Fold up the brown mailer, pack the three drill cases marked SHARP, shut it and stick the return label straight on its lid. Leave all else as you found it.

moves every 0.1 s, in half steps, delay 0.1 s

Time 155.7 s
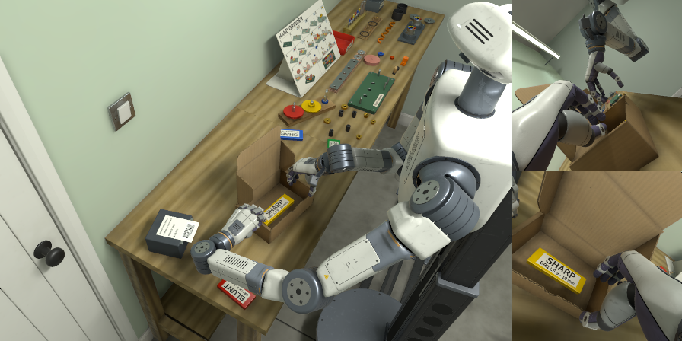C547 R544753473500600500426500567058t515510625i521584626m504583626r487585622l473583611e627739491 L508757439545563563449576459003t515462624i521445626m504444625r488444622l472441609e534715362

R591496584499506499500t500500499m500499500r500499500l499503498e604476566
R554498602500526500500t500504500i500498500m500498500r500499500l499502498e567478549
R521498618500544500500t500499500i500499500m500499500l499503499
R500498626501556499500l499502499
R489500627501556499500t500491500i500508500m500509500r500507500l500508498
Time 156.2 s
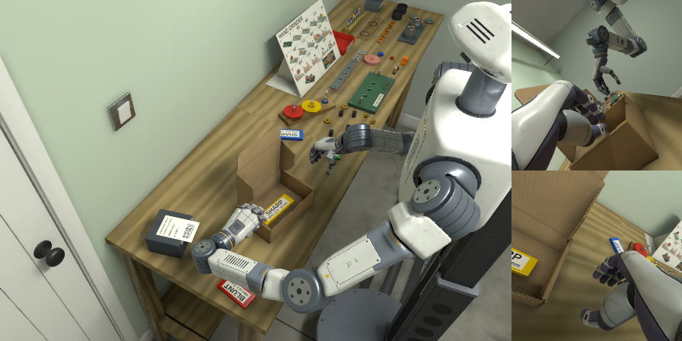C547 R560752498500600500441500581054t515513624i521582626m504581626r487583622l473584610e647734505 L508757439545563563449576459003t515462624i521445626m504444625r488444622l472441609e534715362

R473502626501550499500t500487500i500513500m500513500r500512500l500511497e458502514
R460506626501542499500i500511500e446500524
R452508623501534499500
R448510622501530501500
R447510616501528501500
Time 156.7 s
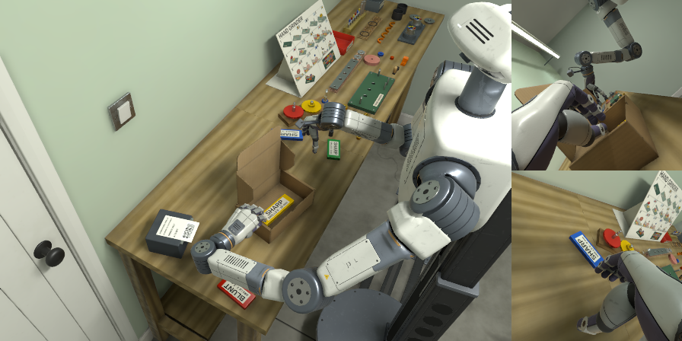C547 R552753529501600500476501597080t515499624i521594626m504594626r487594622l472595607e637734509 L508757439545563563449576459003t515462624i521445626m504444625r488444622l472441609e534715362

R446510618501528501500
R446510618501528501500
R446512615501528501500e424474534
R451520603503526500500
R460534584501520499500
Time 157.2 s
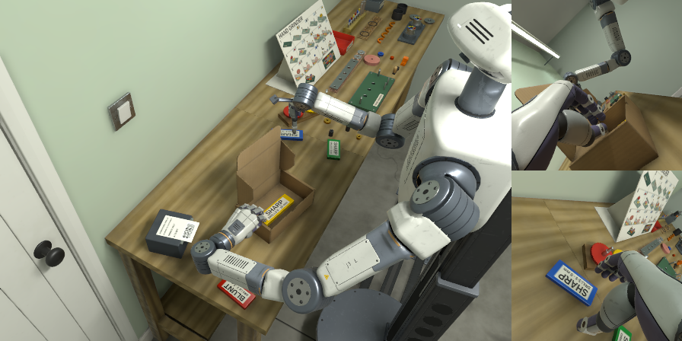C547 R539756559500600500500500600080t515499624i521594626m504594626r487595622l472595607e619730515 L508757439545563563449576459003t515462624i521445626m504444625r488444622l472441609e534715362

R477560547
R492570515501504501500
R501548499
hold
hold
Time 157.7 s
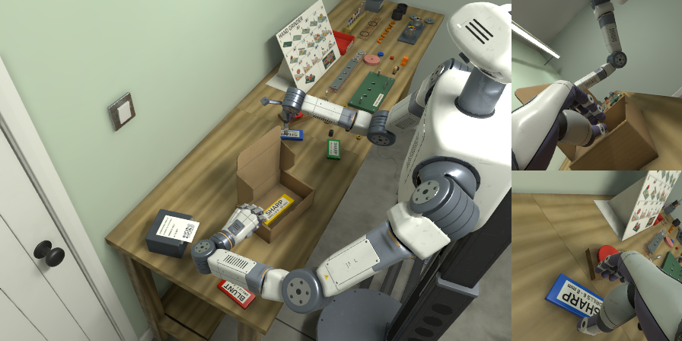C547 R535768568500600500508500600080t515499624i521594626m504594626r487595622l472595607e612728516 L508757439545563563449576459003t515462624i521445626m504444625r488444622l472441609e534715362

hold
hold
R500506497t500502500i500499500m500498500r500499500l500498501
R501510496500498500500t500505500i500491500m500496500r500496500l500496502
R501514496m500495500l500496502
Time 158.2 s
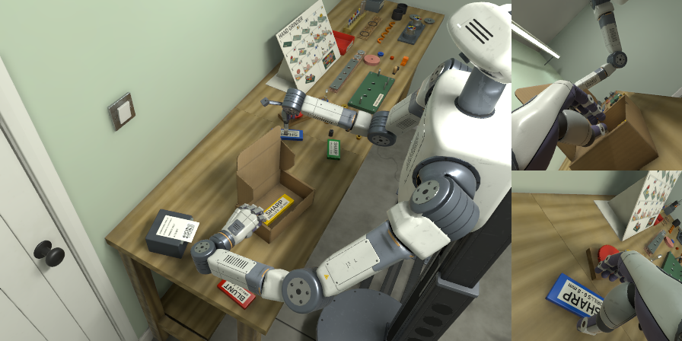C547 R535768567500600500507500600078t515500624i521593626m504593626r487594622l472594607e612728516 L508757439545563563449576459003t515462624i521445626m504444625r488444622l472441609e534715362

R501516496t500505500i500497500m500495500r500496500l500496501
R500526497t500505500i500498500m500495500r500496500l500496501
R500534497t500505500i500497500m500495500r500496500l500497500
R500540500t500501500i500501500m500500499r500495500l500500499
R500538500t500506500i500498500m500498500r500493500l499498499
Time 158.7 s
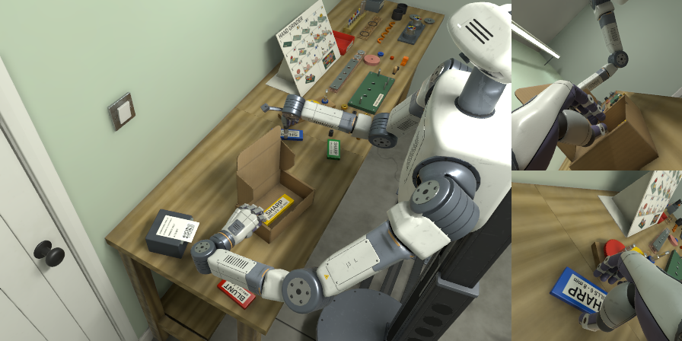C547 R535775566500600500507500600062t515508624i521585626m504585626r487587622l473584611e613729515 L508757439545563563449576459003t515462624i521445626m504444625r488444622l472441609e534715362

R500526500t500504500i500496500m500495500r500496500l499502499
R500512500t500511500i500490500m500488500r500488500l499495498
Rt500511500i500489500m500488500r500489500l500492499
Rt500501500i500499500m500500499r500496499l500495499
Rt500511498i500498499m500500499r500499499l500499500
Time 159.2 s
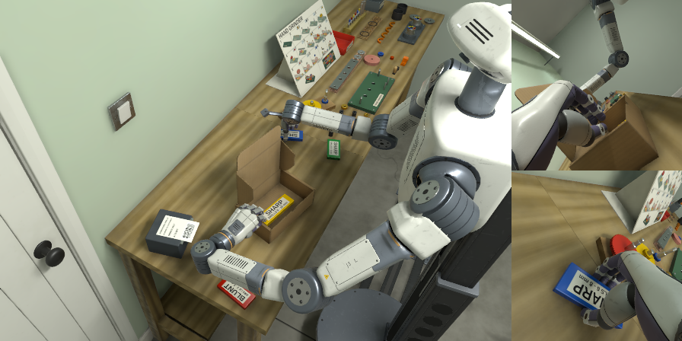C547 R535779566500600500507500600048t515513625i521577626m504577626r487576622l473577609e612730514 L508757439545563563449576459003t515462624i521445626m504444625r488444622l472441609e534715362

Rt501522496i500494499m500498499r500500499
Rt501526495i500490498m500495499r500497500
R500476500t500523495i500489498m500494498
R500434500t500525494i500484497m500489498r501496499l500496500e504492517
R502406494500498500500r501495499
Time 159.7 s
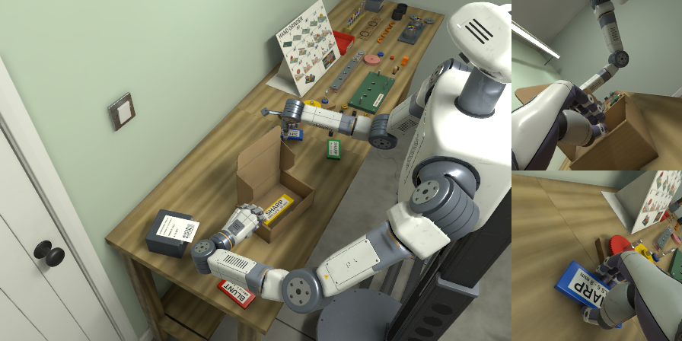C547 R535776566500600500507500600047t516517624i521579625m504579625r487578622l472578609e613730514 L508757439545563563450576459003t515462624i521445626m504444625r488444622l472441609e534715362

R507402483500494500500
R520426454500488500500m501491498
R536456420500480500500
R550480392500474500500
R556486383500472500500
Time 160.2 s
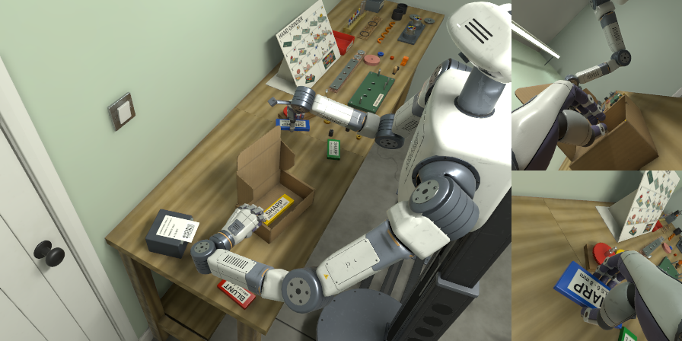C547 R540758555500600500496500600046t516516624i521578625m504578625r488577622l472574609e619730515 L508757439545563563450576459003t515462624i521445626m504444625r488444622l472441609e534715362

R557486382499472499500e576516474
R554488382499472499500e572510479
R553488384499472499500
R554488382499470499500
R544488381500466500500
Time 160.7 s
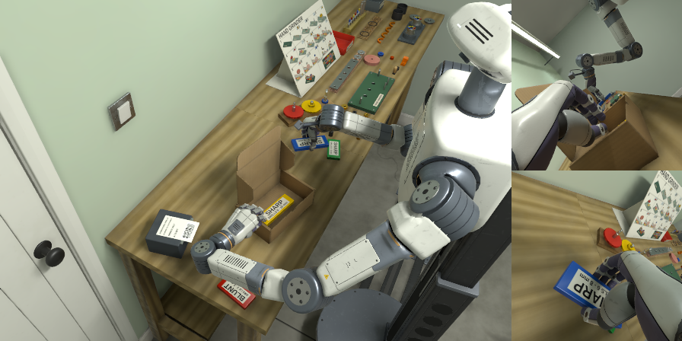C547 R554755525500600500472500596046t516516624i521578625m504578625r488577622l472574609e638734508 L508757439545563563450576459003t515462624i521445626m504444625r488444622l472441609e534715362

R528492375500456500500
R508494373499448499500e521498495
R497496371499442499500t499526494i499486498e506498500
R479496379499448499500e478508489
R455498391499462499500e447518466
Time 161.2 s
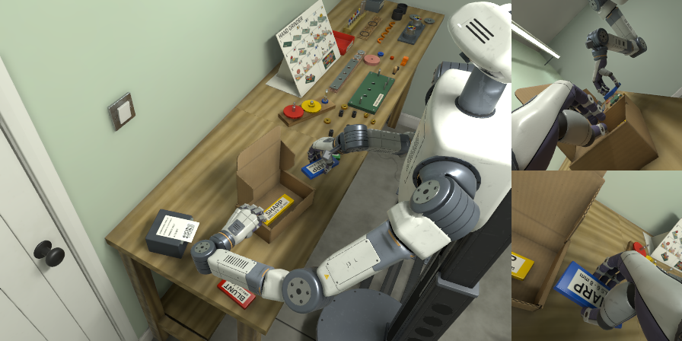C547 R558753493500600501435500576046t516516624i521578625m504578625r488577622l472574609e647734504 L508757439545563563450576459003t515462624i521445626m504444625r488444622l472441609e534715362

R431500401500480500500e418522448
R413504409499492501500e404520436
R404508425e400512438
R401514446
R406528467500500500500
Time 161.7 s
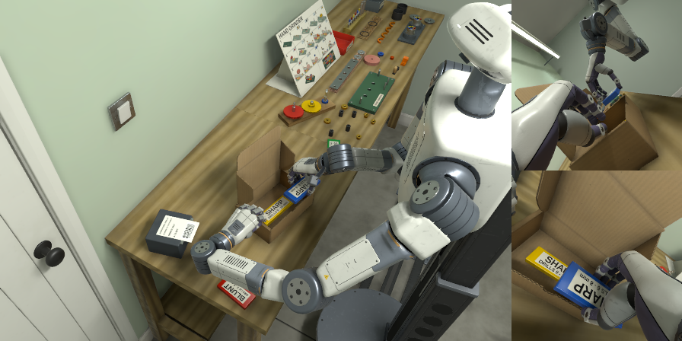C547 R539754471500600500425500567046t516516624i521578625m504578625r488577622l472574609e627739492 L508757439545563563449576459003t515462624i521445626m504444625r488444622l472441609e534715362

R418546483
R439562496
R459572504
R478568507
R491554508
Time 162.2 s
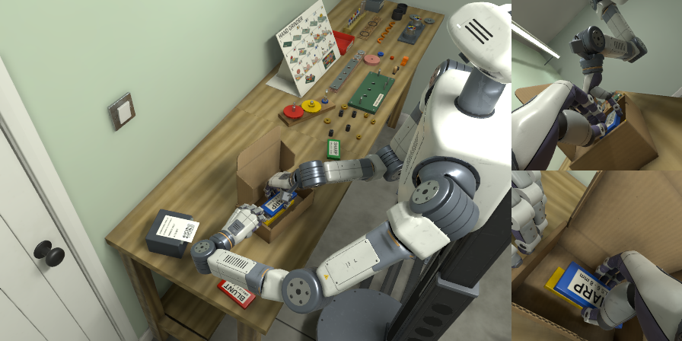C547 R522768467501600501425500566046t516516624i521578625m504578625r488577622l472574609e615738485 L508757439545563563449576459003t515462624i521445626m504444625r488444622l472441609e534715362

R498536506t499513498i500493499m500495499r500498500e505500510
R500518503t501500500i500499500m500499500r500499500
R500508500t500498500i500502500m500502500r500502500l500502500
Rt500497500i500505500m500505500r500505500l500505500
Rt500491500i500510500m500511500r500510500l500513500
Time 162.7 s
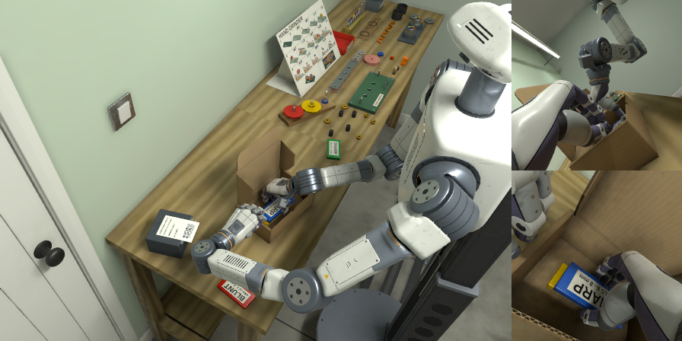C547 R521775468500600500425500567051t516514624i521579625m504579625r488578622l472575609e615738486 L508757439545563563449576459003t515462624i521445626m504444625r488444622l472441609e534715362

Rt499491500m500508500l500513500
Rt499495500i500504500m500504500
R501492501
R503456500t500501500i500499500
R507418498
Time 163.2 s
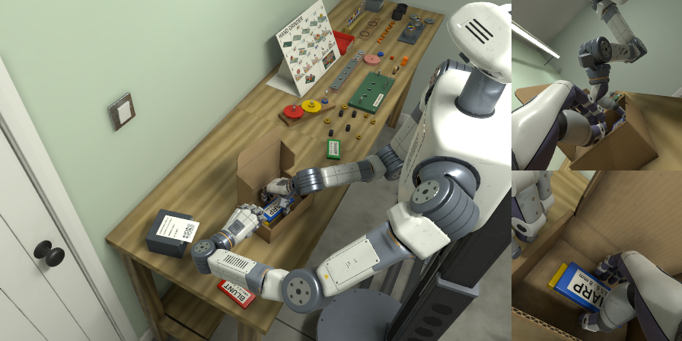C547 R521773468500600500425500567067t515506624i521588625m504587625r487587622l472589609e615738486 L508757439545563563449576459003t515462624i521445626m504444625r488444622l472441609e534715362

R532404491
R565414491
R594444509e557508524
R611470535t500505500i500495500m500495500r500495500l500496500
R614488556
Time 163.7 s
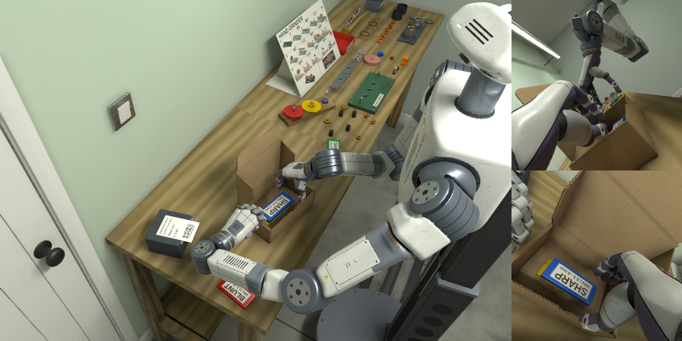C547 R535754468499600500425499567065t515507624i521587625m504587625r487587622l472589609e620739487 L508757439545563563450576459003t515462624i521445626m504444625r488444622l472441609e534715362

R610494566t500497500i500504500m500503500r500504500l500503499
R601498576500498497500i500506500m500506500r500506500l500504499e611476574
R590500585500492497500l501503500e612460591
R568504601500482500500e607438614
R552508613500470500500
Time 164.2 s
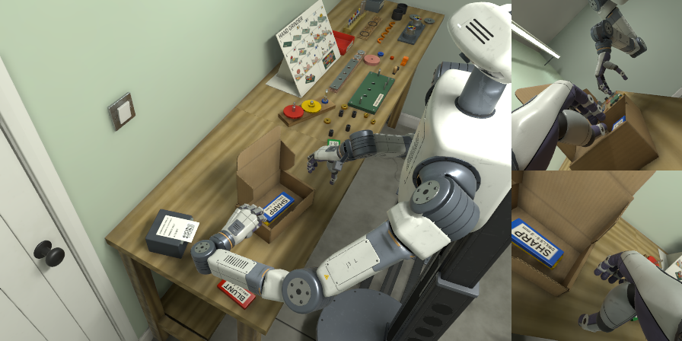C547 R561753487500600500423500564069t515505625i521589625m504589625r487590622l473590609e647734504 L508757439545563563450576459003t515462624i521445626m504444625r488444622l472441609e534715362

R542508621500464500500l500502499
R541508622500464500500
R541508622500464500500
R541508619500464500500l499503499
R535504609500466500500
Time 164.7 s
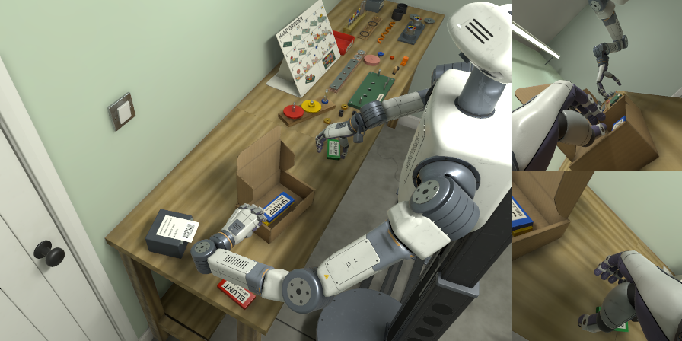C547 R572755518500600500407500537070t515504624i521589625m504589625r487590622l474588609e671703537 L508757439545563563449576459003t515462624i521445626m504444625r488444622l472441609e534716362

R531504597500468500500e516360552
R528510589500470500500e518412519
R529520590500472500500e519448503
R524536575501478501500e506476502
R512562543e493514502
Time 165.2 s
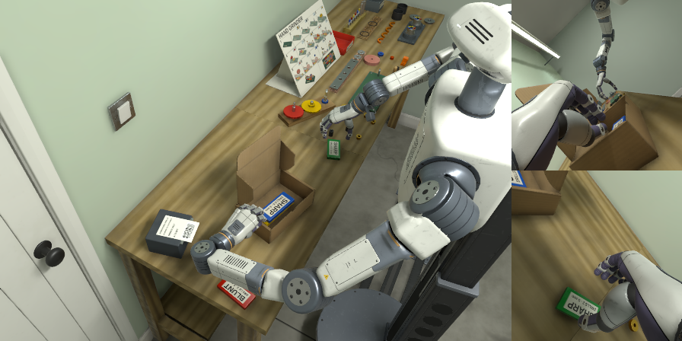C547 R580758542501600500401501511070t515504624i521589625m504589625r487590622l473590609e676672549 L508757439545563563450576459003t515462624i521445626m504444625r488444622l472441609e534715362

R504566514
R499540501
hold
hold
hold
